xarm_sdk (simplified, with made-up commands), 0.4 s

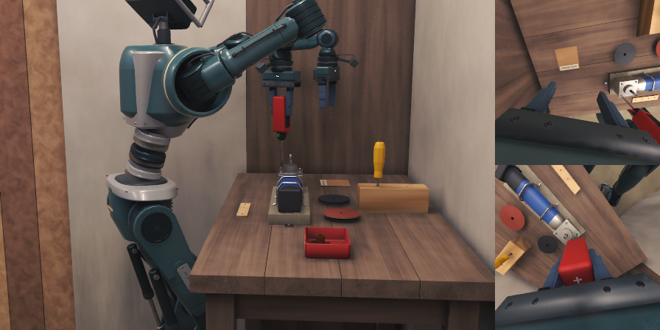R 368 -76 270, 1 0 -100, -51 86 0, 42. L 581 2 279, 0 -1 -100, -78 -62 0, 78. Base. Camera -504 -1701 448, 42 89 -18, 91 -42 0
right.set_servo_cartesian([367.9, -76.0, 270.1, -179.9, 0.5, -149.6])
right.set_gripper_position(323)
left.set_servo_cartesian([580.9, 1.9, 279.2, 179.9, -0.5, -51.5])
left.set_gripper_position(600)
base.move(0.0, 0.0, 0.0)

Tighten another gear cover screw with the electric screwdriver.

right.set_servo_cartesian([368.8, -76.3, 262.0, -180.0, 0.6, -149.6])
right.set_gripper_position(246)
left.set_servo_cartesian([581.9, 1.7, 278.4, 179.8, -0.5, -51.5])
base.move(-0.1, -0.1, 0.0)
